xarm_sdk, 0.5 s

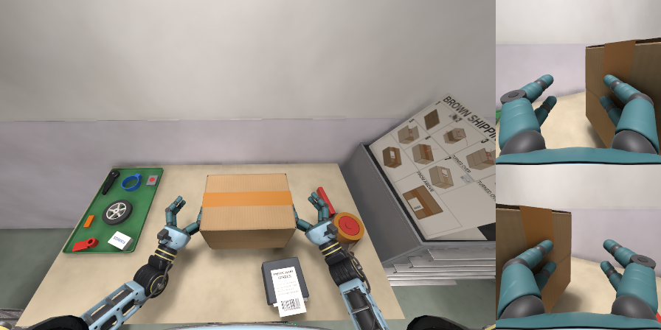R 428 -182 180, 91 41 13, 40 -91 5, 70, tips 18 -43 131, 19 43 131, -19 43 131, -19 -43 131. L 417 185 179, 93 -35 13, -35 -94 -5, 70, tips 19 43 131, 19 -43 131, -19 -43 131, -19 43 132. Base. Head 0 50. Camera 128 -1 731, 65 0 -76, 0 -100 0
right.set_servo_cartesian([428.1, -181.8, 180.2, 23.2, -82.0, -179.2])
right.set_gripper_position(532)
right.move_thumb(18.3, -43.0, 131.0)
right.move_index(18.6, 43.0, 131.2)
right.move_middle(-18.6, 43.0, 131.0)
right.move_ring(-18.6, -43.3, 130.6)
left.set_servo_cartesian([416.6, 184.5, 179.4, -21.4, -82.0, -179.1])
left.set_gripper_position(532)
left.move_thumb(18.5, 43.2, 131.4)
left.move_index(18.6, -43.0, 131.0)
left.move_middle(-18.6, -42.5, 131.0)
left.move_ring(-18.6, 43.0, 131.6)
base.move(0.0, 0.0, 0.0)
head.move(0.0, 49.6)

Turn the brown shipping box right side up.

right.set_servo_cartesian([428.2, -176.7, 181.0, 23.5, -82.0, -179.6])
right.set_gripper_position(614)
right.move_thumb(19.3, -54.0, 130.0)
right.move_middle(-18.6, 43.3, 130.9)
right.move_ring(-18.6, -53.3, 130.6)
left.set_servo_cartesian([416.8, 181.3, 179.5, -20.3, -82.1, -180.1])
left.set_gripper_position(615)
left.move_thumb(19.3, 53.3, 130.6)
left.move_index(18.6, -43.3, 131.0)
left.move_middle(-18.6, -42.8, 131.0)
left.move_ring(-18.6, 53.9, 129.6)
base.move(0.0, 19.1, -0.1)
